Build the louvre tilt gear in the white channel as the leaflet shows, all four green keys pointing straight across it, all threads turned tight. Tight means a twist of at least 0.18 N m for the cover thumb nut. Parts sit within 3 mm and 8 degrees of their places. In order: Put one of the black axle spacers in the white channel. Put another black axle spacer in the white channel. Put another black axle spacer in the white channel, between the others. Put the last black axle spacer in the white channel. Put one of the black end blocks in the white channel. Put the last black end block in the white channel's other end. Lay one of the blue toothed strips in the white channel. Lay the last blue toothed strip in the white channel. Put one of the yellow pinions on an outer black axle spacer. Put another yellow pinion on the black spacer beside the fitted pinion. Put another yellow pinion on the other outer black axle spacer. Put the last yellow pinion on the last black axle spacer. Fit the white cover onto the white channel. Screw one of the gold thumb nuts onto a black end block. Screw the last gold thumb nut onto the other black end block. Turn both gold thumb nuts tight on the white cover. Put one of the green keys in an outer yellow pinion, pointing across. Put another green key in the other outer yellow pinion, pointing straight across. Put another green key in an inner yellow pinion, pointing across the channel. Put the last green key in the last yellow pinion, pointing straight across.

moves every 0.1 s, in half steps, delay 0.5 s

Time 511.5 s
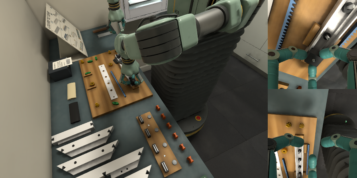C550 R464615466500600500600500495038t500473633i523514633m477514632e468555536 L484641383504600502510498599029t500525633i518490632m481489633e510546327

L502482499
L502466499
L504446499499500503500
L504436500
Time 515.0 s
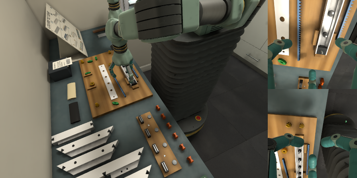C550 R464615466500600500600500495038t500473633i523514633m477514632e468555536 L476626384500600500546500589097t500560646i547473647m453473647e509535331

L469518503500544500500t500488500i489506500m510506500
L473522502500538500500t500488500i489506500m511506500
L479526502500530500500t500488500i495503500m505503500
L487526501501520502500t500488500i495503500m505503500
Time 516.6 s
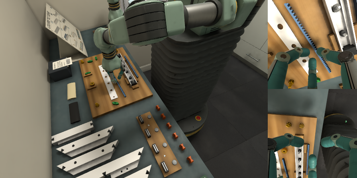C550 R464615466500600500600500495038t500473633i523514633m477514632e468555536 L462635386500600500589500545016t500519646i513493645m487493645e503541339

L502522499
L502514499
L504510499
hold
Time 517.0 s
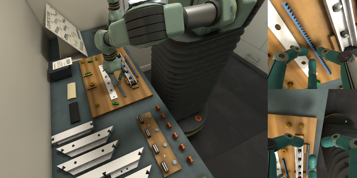C550 R464615466500600500600500495038t500473633i523514633m477514632e468555536 L462637386500600500589500545022t500519647i516490646m484491646e503543339

hold
hold
hold
L502500499t500495500i496502500m504502500
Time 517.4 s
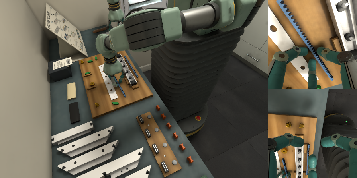C550 R464615466500600500600500495038t500473633i523514633m477514632e468555536 L462642386500600500589500545023t500519647i516490646m483491647e502546340

hold
Lt500495500m504502500
Lt500495500i496503500m504503500
Lt500495500i496503500m504503500
L502502499t500500499i496503500m500501500
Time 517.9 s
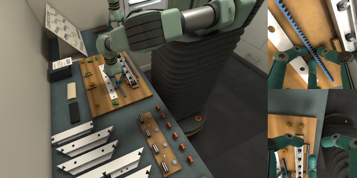C550 R464615466500600500600500495038t500473633i523514633m477514632e468555536 L462643386500600500589500545022t500519647i516490646m483491647e502547340

Li495503499
L502500499t500500499i495504499
L505486502i495503500
L508470510t500499500i495503500m500499500
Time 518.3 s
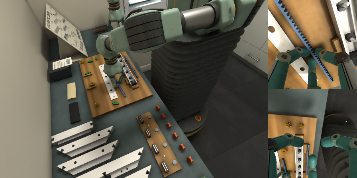C550 R464615466500600500600500495038t500473633i523514633m477514632e468555536 L462643386500600500589500545013t500514647i512492647m487493647e502547340

L512454532500502500500t500498499i498502498m502501499
L518446557500504500500t500494498i495504496m507503497
L525452587500506500500t500493497i495505495m508504496
L529464604500508500500t500493497
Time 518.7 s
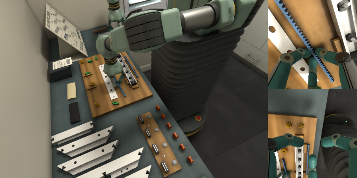C550 R464615466500600500600500495038t500473633i523514633m477514632e468555536 L462643386500600500589500545011t500516647i509494647m487494647e502547340

L528478603500508500500i494505496m504503498
L529492592500508500500
L522502569
L517508549500504500500
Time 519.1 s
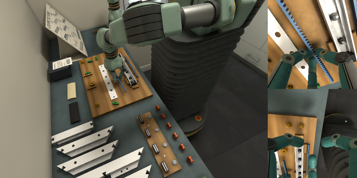C550 R464615466500600500600500495038t500473633i523514633m477514632e468555536 L463636391500600500590500544007t500515647i506495646m491494645e501543341

L511508528
hold
hold
hold
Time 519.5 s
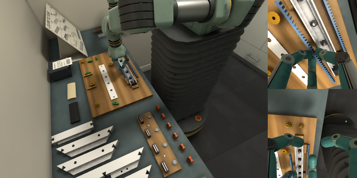C550 R464615466500600500600500495038t500473633i523514633m477514632e468555536 L467633405500600500592500540005t500515647i505495646m492495645e498540352

hold
L504498499505502496500
L504500499510506492500
hold
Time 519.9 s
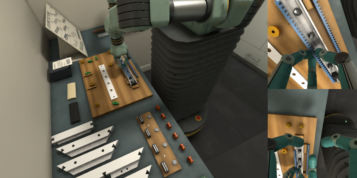C550 R464615466500600500600500495038t500473633i523514633m477514632e468555536 L469635412500600500592500538005t500515647i505495646m492495645e496542356

L502500499507504495500
L502502499
L502506499
L504508499
L504510499
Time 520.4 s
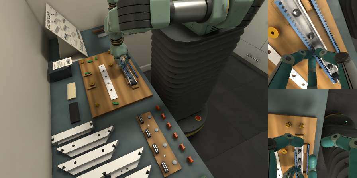C550 R464615466500600500600500495038t500473633i523514633m477514632e468555536 L469635412502600502593498538005t500515647i505495646m492495645e496542356

hold
hold
L502500499
Li495506497
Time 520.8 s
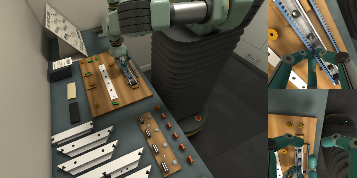C550 R464615466500600500600500495038t500473633i523514633m477514632e468555536 L469636412504600505593495536005t500515647i505495646m492495645e496544354

hold
hold
hold
hold
hold
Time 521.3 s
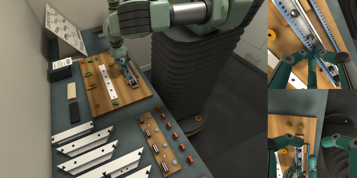C550 R464615466500600500600500495038t500473633i523514633m477514632e468555536 L469637412504600505593495536005t500515647i505495646m492495645e496545354

hold
hold
hold
hold
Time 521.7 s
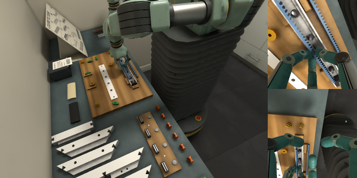C550 R464615466500600500600500495038t500473633i523514633m477514632e468555536 L469637412504600505593495536005t500515647i505495646m492495645e496545354

hold
hold
hold
hold
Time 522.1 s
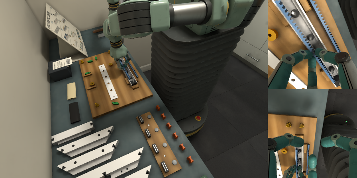C550 R464615466500600500600500495038t500473633i523514633m477514632e468555536 L469637412504600505593495536005t500515647i505495646m492495645e496545354

hold
hold
Lt500497499i498503499m502501499
Lt500499500i499500500m501500500
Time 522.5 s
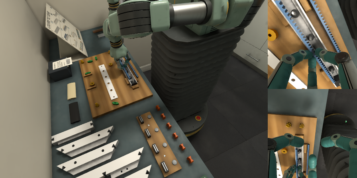C550 R464615466500600500600500495038t500473633i523514633m477514632e468555536 L469637412504600505593495536005t500515647i505495646m492495645e496545354

Lt500501500i501499500m499499500
Lt500503500i503498500m497498500
Lt500504499i504498500m496498500
Lt500505499i510495500m495497500
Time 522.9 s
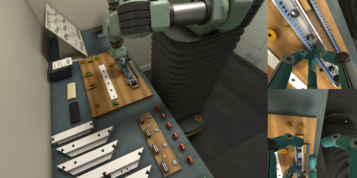C550 R464615466500600500600500495038t500473633i523514633m477514632e468555536 L469637412504600505593495536005t500515647i505495646m492495645e496545354

Lt500501500i512495501m495497501
Li512495501m495497502
L502498499497498503500i505498501m495497502
L499496498492496507500t500499500i500500501m498499501
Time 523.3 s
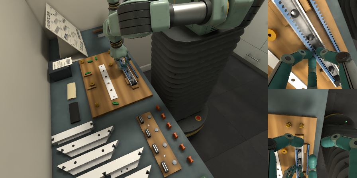C550 R464615466500600500600500495038t500473633i523514633m477514632e468555536 L469637412504600504593495536009t500517647i506494646m490494645e496545354

L497498497493494505500i498501500
L495502498496496495500
L494506496502498489500i499501500
L496508495504500488500
